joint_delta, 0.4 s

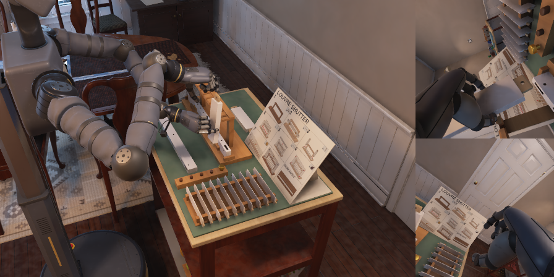R joints 66 68 -43 130 51 -83 55, 521 -286 491, 34 -2 -94, 94 -5 34, 36, tips 15 11 124, 15 82 125, 7 43 75, -10 40 66, -21 40 59. L joints 71 9 -116 80 -35 -43 48, 622 -108 206, 96 -2 -29, 0 100 -8, 32, tips 15 -14 124, 15 -78 125, 6 -45 62, -10 -42 56, -22 -42 51. Torso joints 900. Base. Camera 79 -1298 1191, 31 71 -63, 91 -41 -1

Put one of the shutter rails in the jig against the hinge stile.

R501500500502501498501501t500500500i500500500m500500500r500500500l500500500 L447448521300271605625485t502469492i503530492m500500500r500500500l501501500 B500500500
